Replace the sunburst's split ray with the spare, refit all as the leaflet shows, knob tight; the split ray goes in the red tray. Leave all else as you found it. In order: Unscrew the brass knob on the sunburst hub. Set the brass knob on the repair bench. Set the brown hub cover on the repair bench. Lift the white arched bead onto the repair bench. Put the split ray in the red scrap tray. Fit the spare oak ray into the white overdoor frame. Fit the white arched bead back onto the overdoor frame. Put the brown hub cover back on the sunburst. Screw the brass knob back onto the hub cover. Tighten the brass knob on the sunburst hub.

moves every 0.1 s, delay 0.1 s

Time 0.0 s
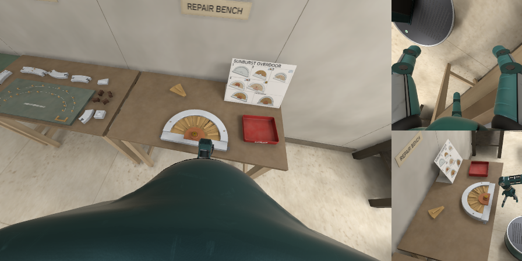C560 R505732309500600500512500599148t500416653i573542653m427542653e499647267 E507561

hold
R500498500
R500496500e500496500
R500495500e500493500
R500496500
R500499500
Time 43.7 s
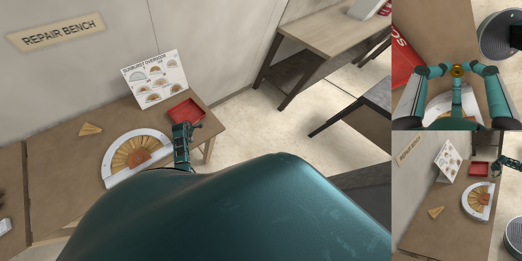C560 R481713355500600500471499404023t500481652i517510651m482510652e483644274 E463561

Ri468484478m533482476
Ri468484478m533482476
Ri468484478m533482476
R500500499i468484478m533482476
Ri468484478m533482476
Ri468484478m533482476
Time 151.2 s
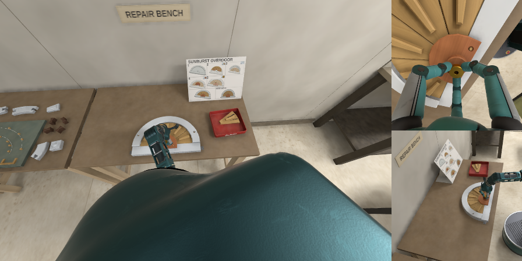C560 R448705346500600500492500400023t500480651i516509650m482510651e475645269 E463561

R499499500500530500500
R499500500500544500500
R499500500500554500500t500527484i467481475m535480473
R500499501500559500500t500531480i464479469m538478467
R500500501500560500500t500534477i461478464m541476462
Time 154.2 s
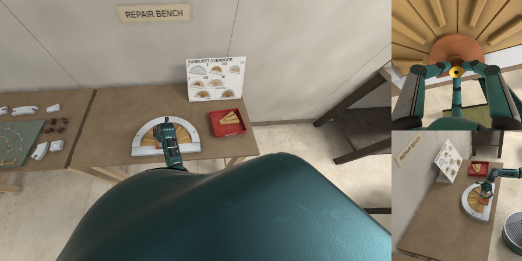C560 R448706346500600500573500432029t500477650i519511651m480512652e479645271 E463561

hold
R500500500500495500500
R500500500500481500500t500499501i502501501m499501501
R500500500500466500500
R500500500500452500500
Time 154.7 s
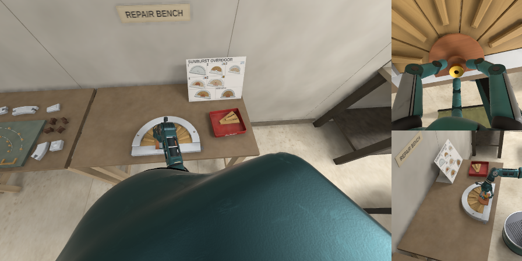C560 R448706346500600500584500447045t500469652i527515652m473516652e479644274 E463561

R500500501500444500500
R500499501500441500500
R500499501500440500500
R500500501500440500500
R499500500500441500500
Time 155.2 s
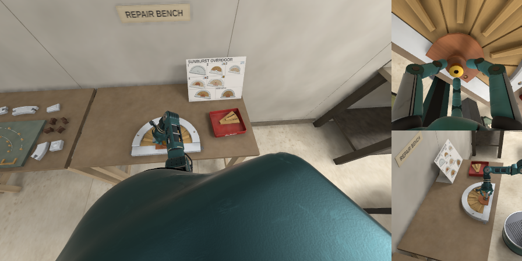C560 R448706346500600501589499546045t500469652i527516652m473516653e476634292 E463561

R499499500500441500500
R499499500500441499500
R500499500500440499500
R500499500499440499500
R499499500500440499500
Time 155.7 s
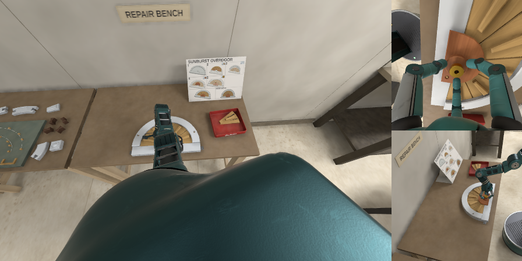C560 R448706346499600501499499600045t500469652i527516652m473516653e465619307 E463561

R499499500501440499500
R500500499501441498500
R500500499501440498500
R499501500501440499500
R499501500501440499500
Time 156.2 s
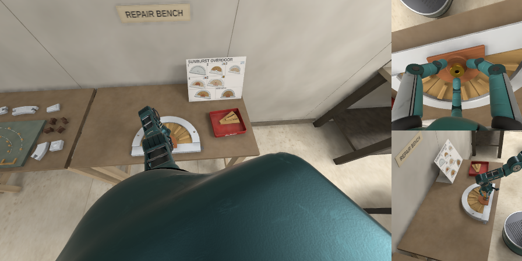C560 R448706346499600500410499544045t500469652i527516652m473516653e460627296 E463561

R500500500501441499500
R500500500501440500500
R500500500501440500500
R501500500501440500500
R500500500501440500500
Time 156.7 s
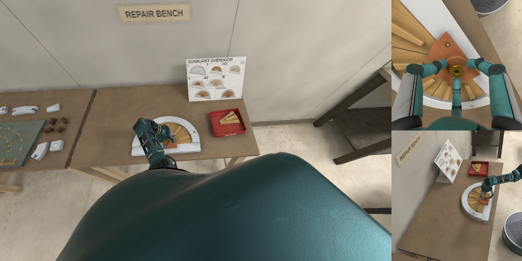C560 R447706346500600499414499449045t500469652i527516652m473516653e466639281 E463561

R500500500501444501500t500504500i496498500m504498500
R500500500501453501500t500510500i491495500m509495500
R500500501502466501500t500511500i490494500m510494500
R500500501502483501500t500508497i489494496m511493495
Rt500521489i474485483m527485483
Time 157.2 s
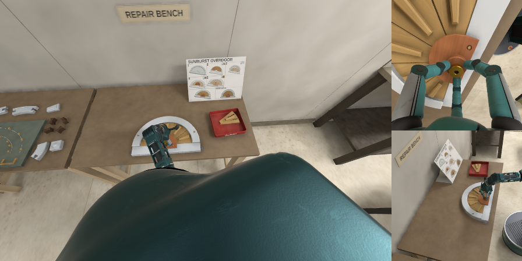C560 R447706346500600500492500400027t500479653i519511653m481511653e475645269 E463561

Rt500531479i463479468m539477466
Rt500531480i463479468m539477466
Rt500525486i469482477m533481475
Rm534481475
R500497499m534480474
hold
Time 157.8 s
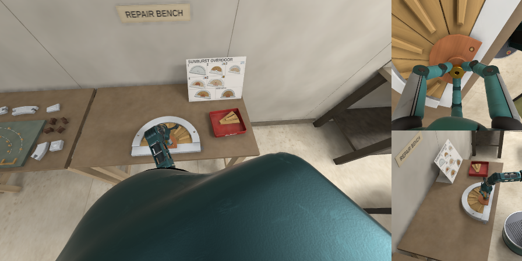C560 R448706346500600501493501400023t500481650i517510651m482510651e475645268 E463561

Rt500527484i467481474m536479472
Rt500530481i463479469m539477466
R500497499500500500500t500533477i460477463m542476460
R500497499500501500500t500535476i459476461m543475458
R500497499500512500500
R500497499500527500500t500534476
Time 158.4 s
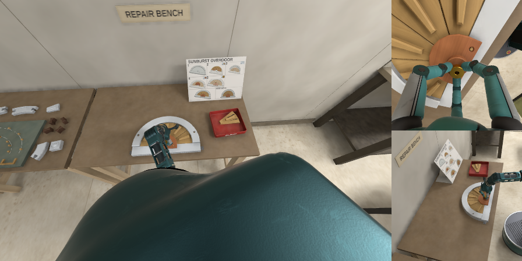C560 R448706345500600500486500401022t500482650i517510651m482510651e475645268 E463561

R500498498499542500500
R499498499500553500500
R499497499500559500500
R499497499500560500500
R499498500500560500500
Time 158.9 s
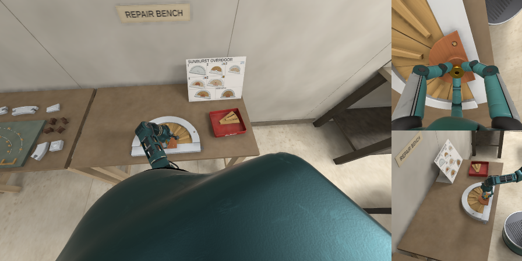C560 R448706345499600500412499453022t500482650i517510650m482510651e466639280 E463561

R499497500500560500500
R499497500500561500500
R499497501499560500500
R500497501499560500500
R500497501499560501500
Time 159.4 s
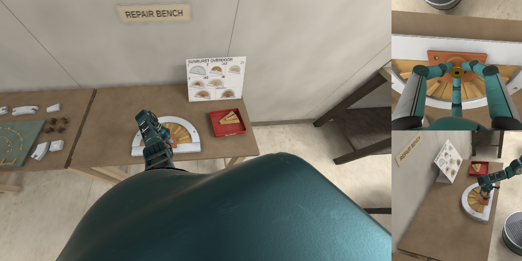C560 R447706345500600501418499558022t500482650i517510651m482510651e460624299 E463561

R500497501499560501500
R501497501499561501500
R501497501500561501500
R501497501500560501500
R501497501500560501500
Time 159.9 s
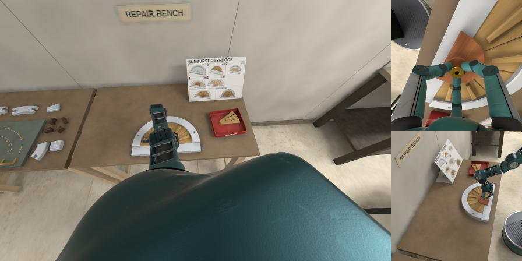C560 R448706345501600501514499599022t500482650i517510651m482510651e468623303 E463560

R502498501500561502500i458477460m543475457
R502498501500560502500i458477460
R502497500500561501500i458477461
R502497500500561501500i458477461
R502498499500561501500i458477460
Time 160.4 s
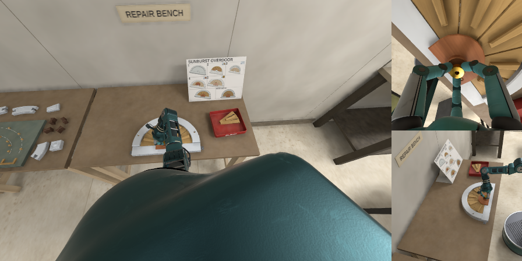C560 R448706345501600500595499531022t500482650i517510651m482510651e478637287 E463561

R502498499500561501500i458477460
R502497499501560501500t500530481i462480468m539478465
R502497498501552500500t500513494i482490490m519489489
R501497498501542500500t500499500i500500501m500500501
R501498499501526501500i501500500m499500500
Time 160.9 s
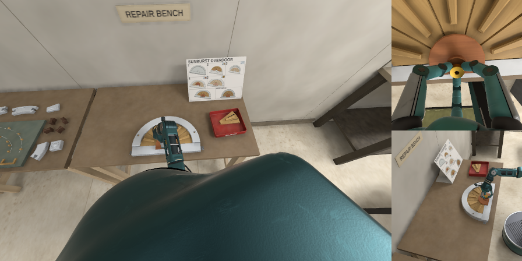C560 R448706345500600499583499444024t500480651i517510651m482510652e480644273 E463561

Rt500499499i501500499m499501499
Rt500499499i501500499m499500499
Rt500497499i503502499m496502499
Rt500493501i507504501m494503501
Rt500492502
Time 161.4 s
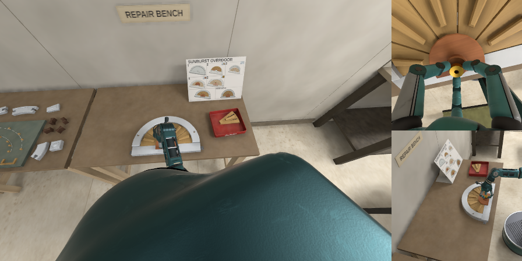C560 R448706346499600500573500432035t500475651i522513651m477513652e479645270 E463561

Rt500495502m496502501
R501501499
hold
R500501500
hold
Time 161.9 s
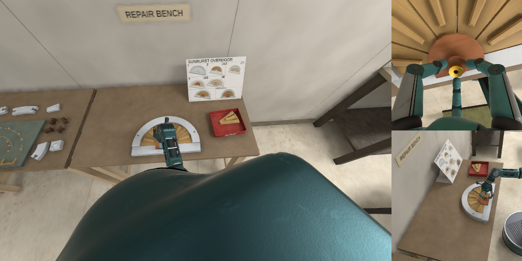C560 R448706345499600500573500432044t500470652i526515652m474515653e479645270 E463561

hold
R500500500500486500500
R500500500500469499500
R500500500500455499500
R500499501500446500500
R500499501500442501500
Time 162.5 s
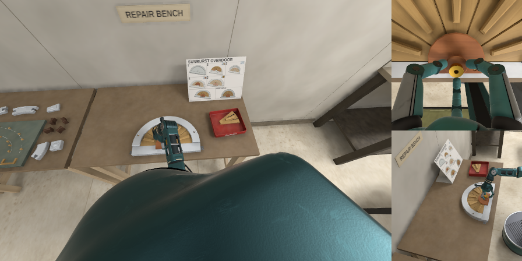C560 R448706345501600500597499475044t500470652i526515652m474515653e479642279 E463561

R500500501500440501500
R500500501500440500500
R500499500500441499500
R500499500500440499500
R499499500500440499500
